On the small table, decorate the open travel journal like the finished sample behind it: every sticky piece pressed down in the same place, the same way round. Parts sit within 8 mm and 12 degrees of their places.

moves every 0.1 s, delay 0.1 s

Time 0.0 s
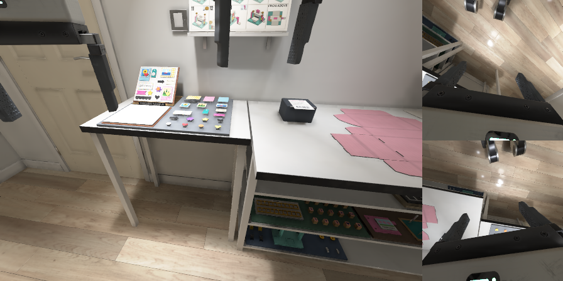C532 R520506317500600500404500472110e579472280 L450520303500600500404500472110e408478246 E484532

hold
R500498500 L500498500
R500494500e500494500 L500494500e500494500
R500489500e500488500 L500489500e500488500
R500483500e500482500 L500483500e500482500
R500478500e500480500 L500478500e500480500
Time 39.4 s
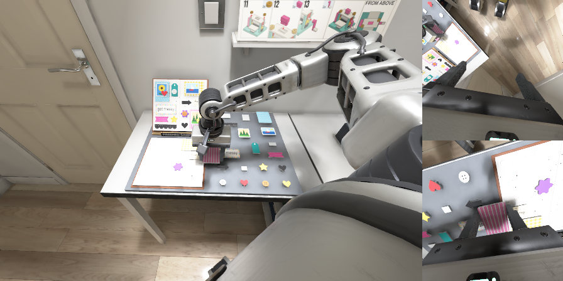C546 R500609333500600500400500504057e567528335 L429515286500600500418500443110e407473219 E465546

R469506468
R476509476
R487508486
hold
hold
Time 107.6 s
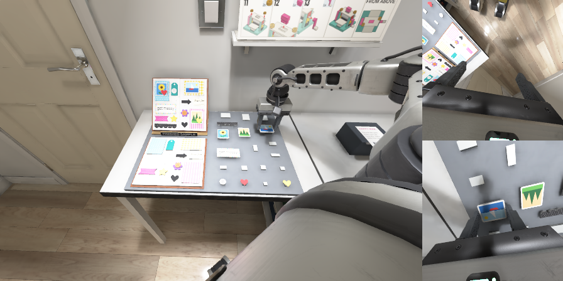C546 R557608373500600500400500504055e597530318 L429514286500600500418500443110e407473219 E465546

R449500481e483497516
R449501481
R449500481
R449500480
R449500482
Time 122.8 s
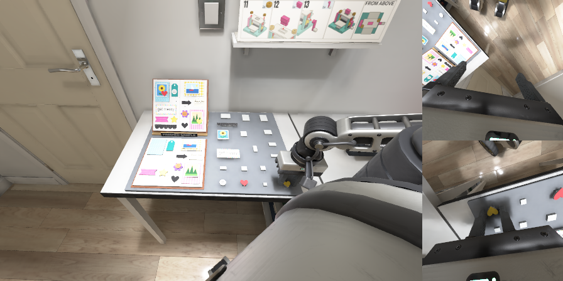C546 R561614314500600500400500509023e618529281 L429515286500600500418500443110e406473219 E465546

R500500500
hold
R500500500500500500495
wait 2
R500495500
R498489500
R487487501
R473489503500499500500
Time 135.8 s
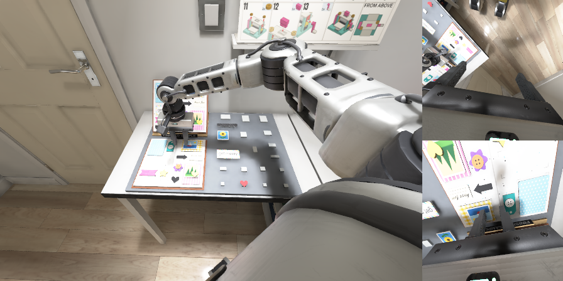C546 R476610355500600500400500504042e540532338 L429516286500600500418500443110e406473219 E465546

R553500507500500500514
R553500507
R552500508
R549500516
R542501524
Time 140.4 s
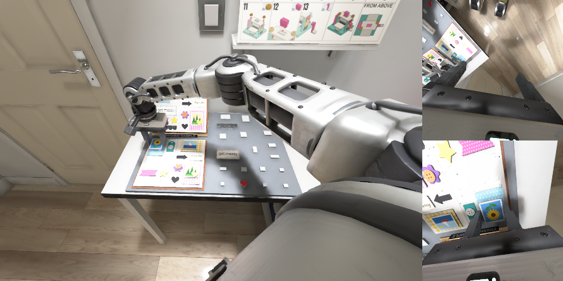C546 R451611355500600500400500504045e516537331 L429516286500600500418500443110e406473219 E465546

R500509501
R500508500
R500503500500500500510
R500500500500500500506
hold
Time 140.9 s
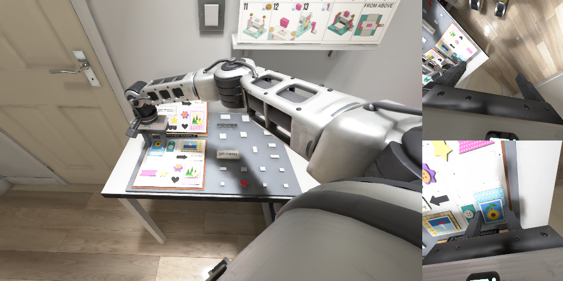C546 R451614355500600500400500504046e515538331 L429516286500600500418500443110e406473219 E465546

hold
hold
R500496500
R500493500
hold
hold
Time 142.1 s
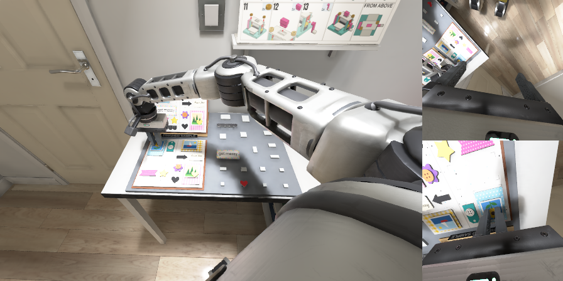C546 R451612355500600500400500504011e516537331 L429516286500600500418500443110e406473219 E465546

hold
R500503500
R500507500
R500508499
R500505500
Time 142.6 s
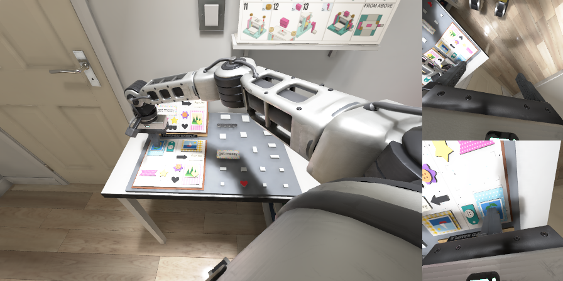C546 R450613355500600500400500504000e515538331 L429516286500600500418500443110e406473219 E465546

hold
hold
R500499500
R502494500500500500516
R513491501
R526492501500500500518
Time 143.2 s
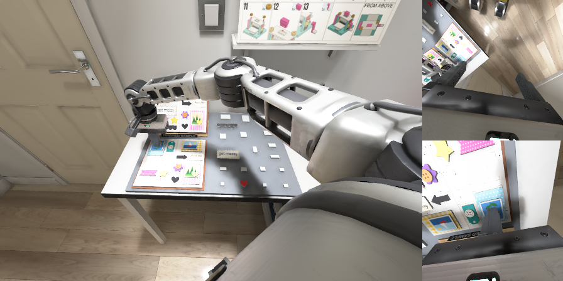C546 R451612355500600500400500504012e516537331 L429516286500600500418500443110e406473219 E465546

R541496503
R549498504500500500515
R553500503
R554500503500500500514
R554500503
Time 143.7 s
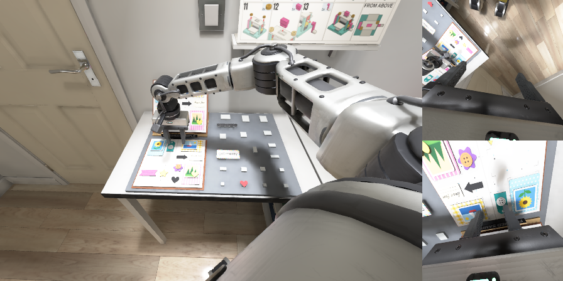C546 R472610356500600500400500504045e538534337 L429516286500600500418500443110e406473219 E465546

R554500503499500499515
R554500503
R553500504500500500515e547492491
R553500505500500500500
R551500509500500500514
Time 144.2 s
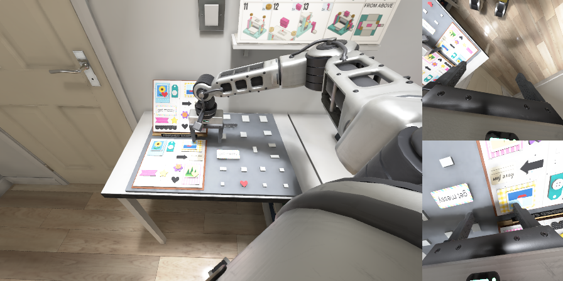C546 R501610358500600500400500504089e565530335 L429516286500600500418500443110e406473219 E465546

R542500523
R530501537
R515502548
R504503551
R499506544
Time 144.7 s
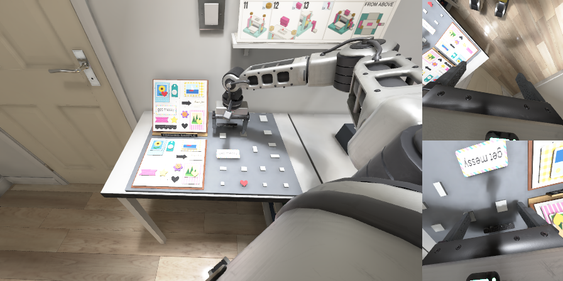C546 R520610372499600500400499504103e575530332 L429515286500600500418500443110e406473219 E465546

R498507534
R499505519
hold
hold
hold
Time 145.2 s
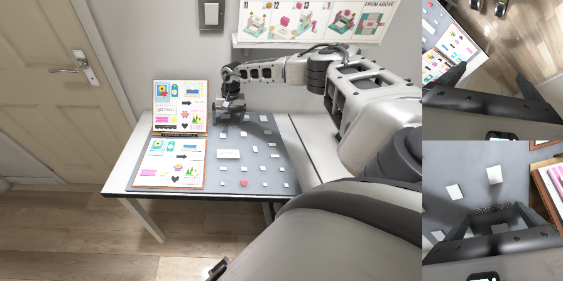C546 R520612387500600500400500504103e565533335 L429515286500600500418500443110e406473219 E465546

R500505500
R500509500
R500507500
R499503500
R499501500
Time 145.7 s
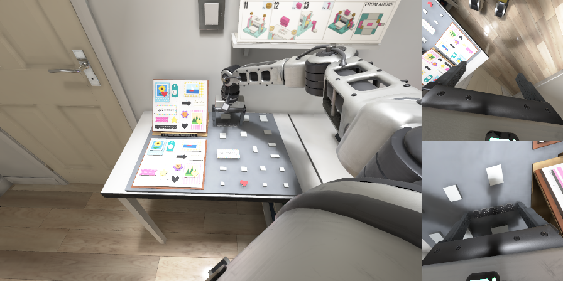C546 R520614387500600500400500504103e564534335 L429515286500600500418500443110e406473219 E465546

hold
hold
R500500500500500500482
hold
hold
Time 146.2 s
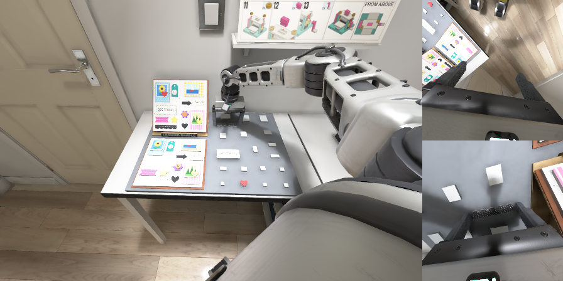C546 R520615387500600500400500504089e564534335 L429515286500600500418500443110e406473219 E465546

hold
hold
R500500500500500500494
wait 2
R500495500
R500490498
R499488487
R498490474
R497494461
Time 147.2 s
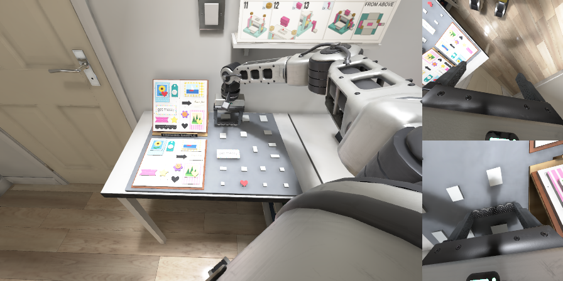C546 R520611385500600500400500504089e567533335 L429515286500600500418500443110e406473219 E465546

R495496453e523490492
R490498450
R483499451
R473501457
R465501463
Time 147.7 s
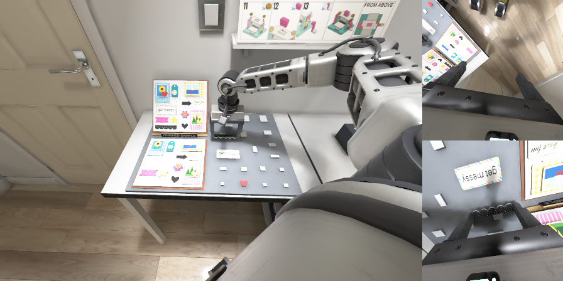C546 R515609361500600501400500504089e576529332 L429516286500600500418500443110e406473219 E465546

R459500468499500500500
R457500470
R456500471
R456500471e459500508
R456500472
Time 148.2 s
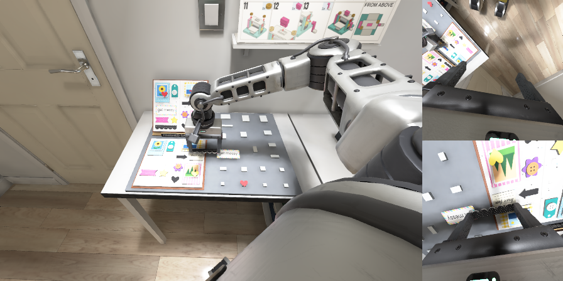C546 R494610344500600500400500504089e561531336 L429516286500600500418500443110e406473219 E465546

R456500472
R456500472
R456499472
R456500472
R457501472
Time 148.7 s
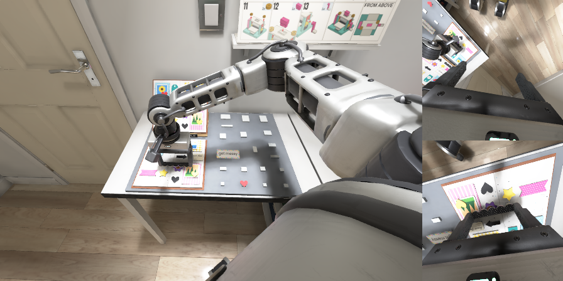C546 R470610329500600500400500504089e538533338 L429516286500600500418500443110e406473219 E465546

R463502476
R473503482
R486502491
R495501497
hold
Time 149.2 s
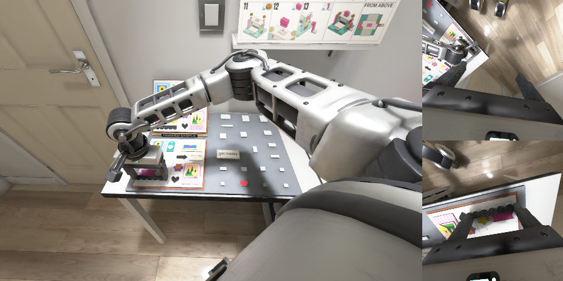C546 R453611318500600500400500504089e521535334 L429516286500600500418500443110e406473219 E465546

hold
R501505500
R501509500
R500509500
R499506500
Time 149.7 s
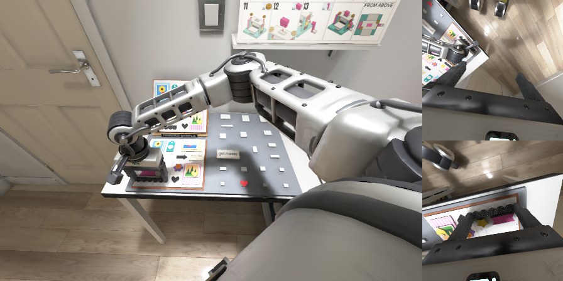C546 R453613318500600500400500504089e521536333 L429516286500600500418500443110e406473219 E465546

R500504500
R500502500500500500510
R500501500500500500506
hold
R500500500
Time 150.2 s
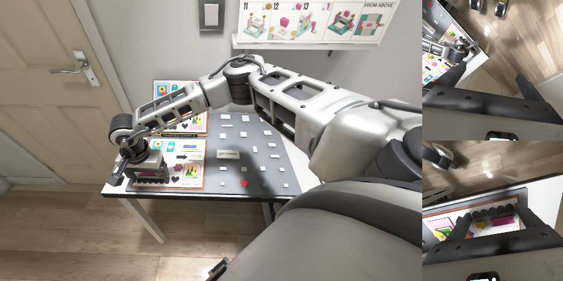C546 R453615318500600500400500504095e520537333 L429516286500600500418500443110e406473219 E465546

R500499500
R500495500
R500492500
R500494499
R500498499
R500500499
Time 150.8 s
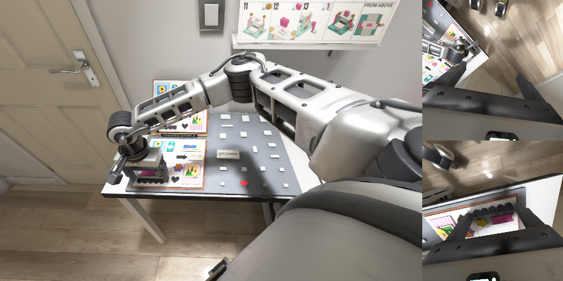C546 R453613318500600500400500504095e521536333 L429516286500600500418500443110e406473219 E465546

R500500499500500500461
hold
hold
hold
R500501501
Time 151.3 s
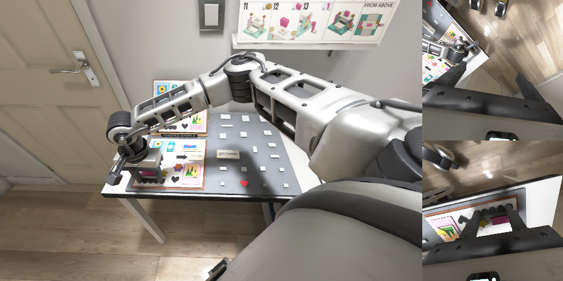C546 R453612317500600500400500504056e520536333 L429516286500600500418500443110e406473219 E465546

R500505501
R500509500
R500507499
hold
hold
R500497499e498496500
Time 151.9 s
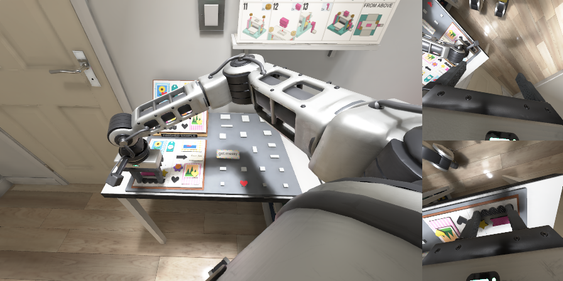C546 R453614318500600500400500504056e520537333 L429516286500600500418500443110e406473219 E465546

R502490499500500500496e502491502
R513488500
R528491500500500500496
R543496500
R552499499500500500496
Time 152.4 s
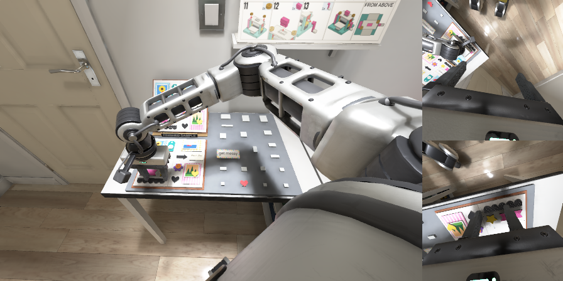C546 R461610317500600500400500504048e526533335 L429516286500600500418500443110e406473219 E465546

R556500498
R557500498499500500497
R557500499
R557500499500500499496
R557500499e554494489
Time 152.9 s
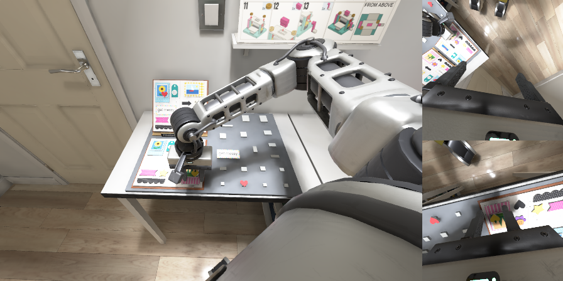C546 R491609316499600500400499504037e554531337 L429516286500600500418500443110e406473219 E465546

R557500499
R556500498
R555501498
R547505499
R536509500
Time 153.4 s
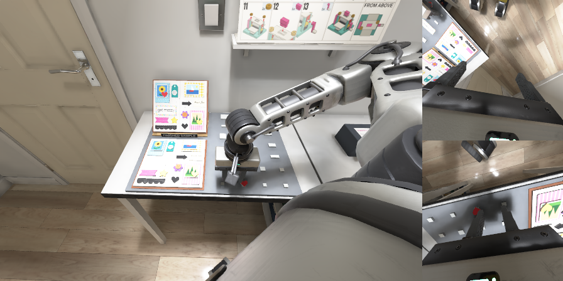C546 R521610315500600500400500504037e585530327 L429516286500600500418500443110e406473219 E465546

R520507500
hold
hold
hold
R500505501
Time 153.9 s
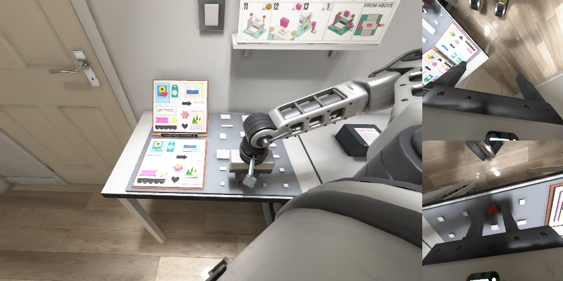C546 R528612315500600500400500504037e595531319 L429516286500600500418500443110e406473219 E465546

R500509501
R500508500
hold
hold
R500500501500500500482
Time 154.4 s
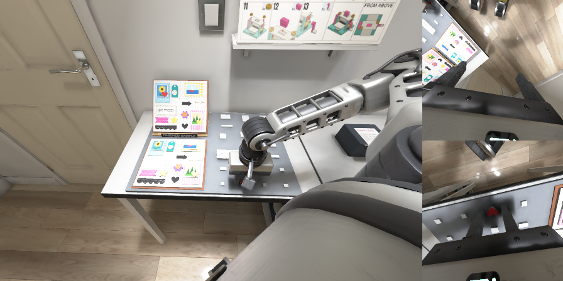C546 R528615315500600500400500504037e594531320 L429516286500600500418500443110e406473219 E465546

hold
hold
hold
R500500500500500500495
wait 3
R500495500
R498489501
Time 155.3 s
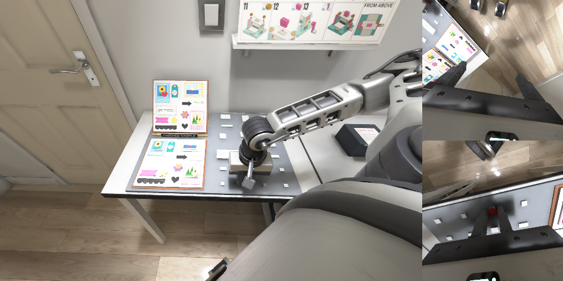C546 R528615315500600500400500504023e594531320 L429516286500600500418500443110e406473219 E465546

R488487505
R476489511
R463494518e464496526
R455498522e454494529
R451500523
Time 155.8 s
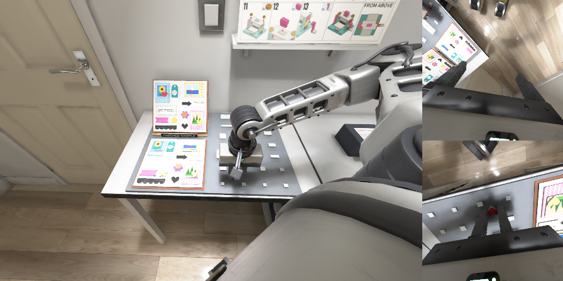C546 R519610320501600500400501504023e586530326 L429516286500600500418500443110e406473219 E465546

R451500523
R451500523
R451500524
R451500524
R451500523
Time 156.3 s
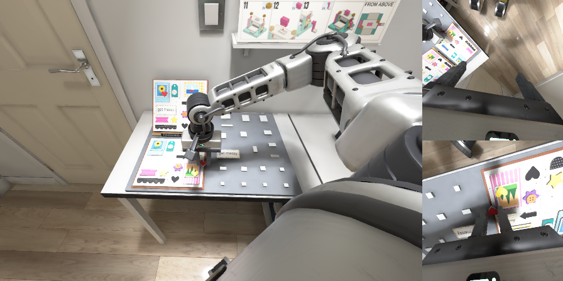C546 R493609333501600499400501504023e560529337 L429515286500600500418500443110e406473219 E465546

R451500523
R451500524
R451500524
R453500523
R460502520
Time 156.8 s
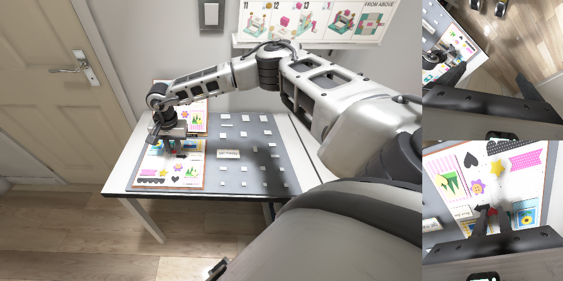C546 R466609345501600499400501504023e534532337 L429515286500600500418500443110e406473219 E465546

R470504516
R484503509
hold
hold
R501500501
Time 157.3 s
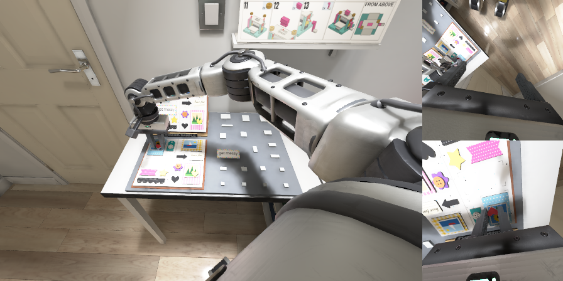C546 R453610352500600500400500504023e520535333 L429515286500600500418500443110e406473219 E465546

hold
R500503501500502500500
R500505501
R500505500500502500500
R500502500500501500510
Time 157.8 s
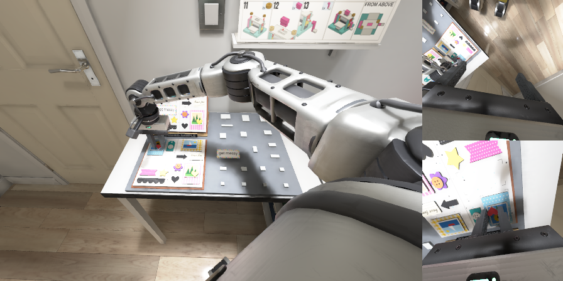C546 R453611352500600500400500506023e520536333 L429515286500600500418500443110e406473219 E465546

R500501500500500500507
hold
hold
R500499500
R501496500
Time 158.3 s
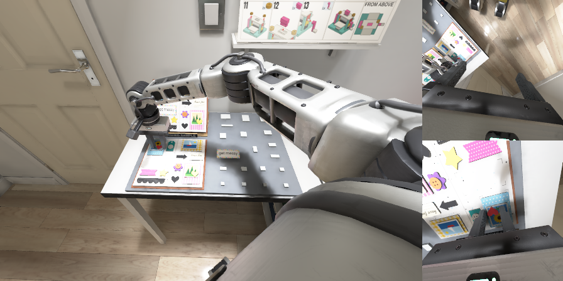C546 R453612352500600500400500506030e520536333 L429515286500600500418500443110e406473219 E465546

R501493500
R500494499
R499498497
hold
hold
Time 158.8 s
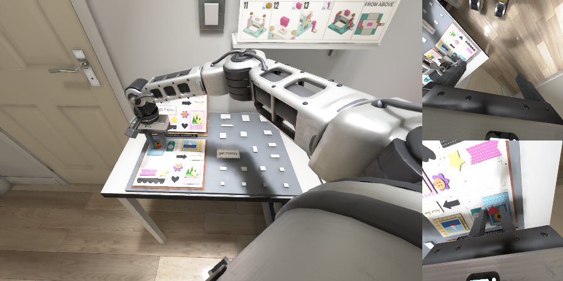C546 R453610351500600500400500506030e520535333 L429515286500600500418500443110e406473219 E465546

R500500500500500500470
hold
hold
hold
R500501500
R500505500
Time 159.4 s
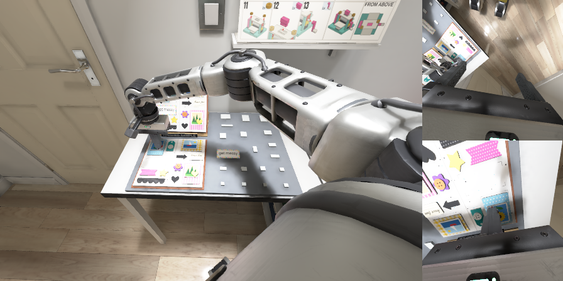C546 R453610351500600500400500507000e520535333 L429515286500600500418500443110e406473219 E465546

R500509500
R501507500
hold
hold
R500500500
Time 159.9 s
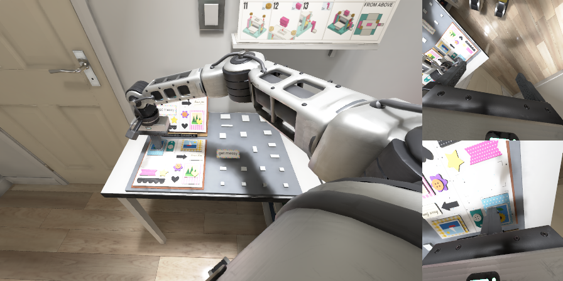C546 R453611351500600500400500506000e520536333 L429515286500600500418500443110e406473219 E465546

R502495500500500500520
R512493499e512490506
R524494498500500500525
R537498497
R545500497500499500519
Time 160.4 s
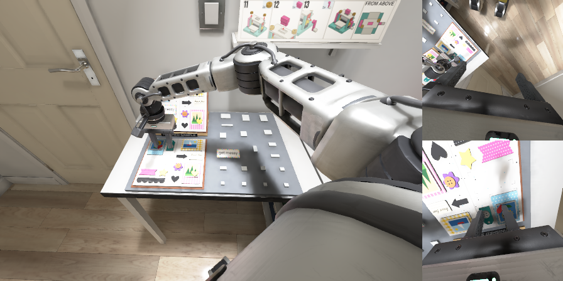C546 R460609350500600500400500506040e525532335 L429515286500600500418500443110e406473219 E465546

R549500496
R549500496500499500519
R549500496
R549500496499500499519
R549500496
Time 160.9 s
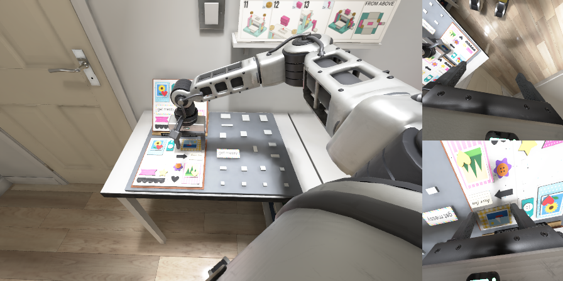C546 R486609348500600500400500505092e551529338 L429515286500600500418500443110e406473219 E465546

R549500496500499500500
R549500496500499500500
R547501496
R540505497
R530509498e523498489
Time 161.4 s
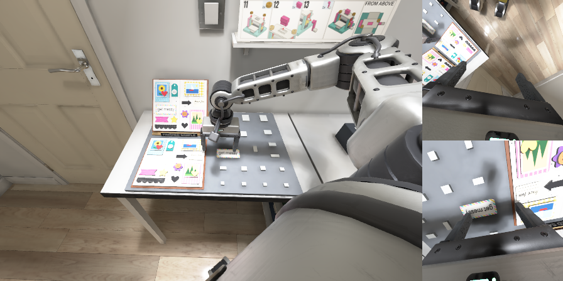C546 R511609346500600500400500504097e575529332 L429515286500600500418500443110e406473219 E465546

R517508498e511499494
hold
hold
hold
R500504500
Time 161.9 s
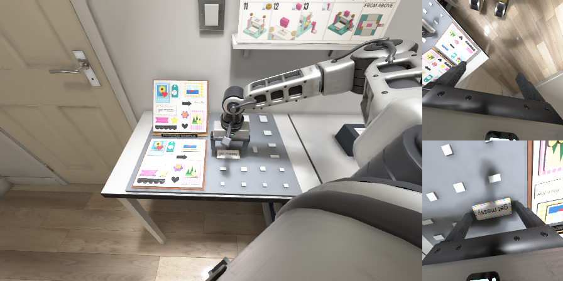C546 R518613345500600500400500504097e582529328 L429516286500600500418500443110e406473219 E465546

R500508500
R501507500
R500503500
hold
R500500500500499500500
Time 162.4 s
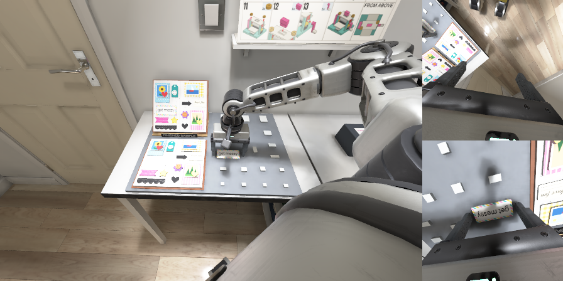C546 R518615345500600500400500504097e581530329 L429516286500600500418500443110e406473219 E465546

R500500500500499500482
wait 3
R500500500500500500495
hold
hold
R500495500
R498489500
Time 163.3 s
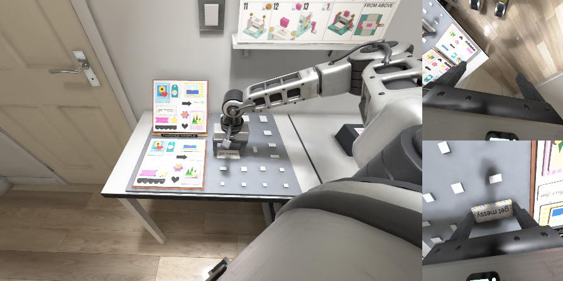C546 R518615345500600500400500504083e581530329 L429516286500600500418500443110e406473219 E465546

R488487498
R476489496
R464493494
R455498493
R452500492e455500515
